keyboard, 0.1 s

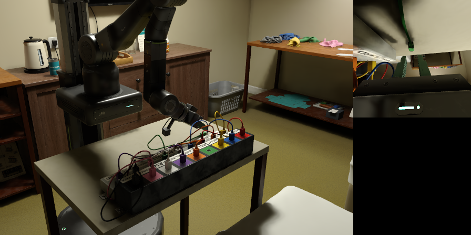R 94 520 1179, 61 62 49, -63 0 78, 26. Base. Camera 566, 0 38 93, 100 0 0

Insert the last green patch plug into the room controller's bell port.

> f10
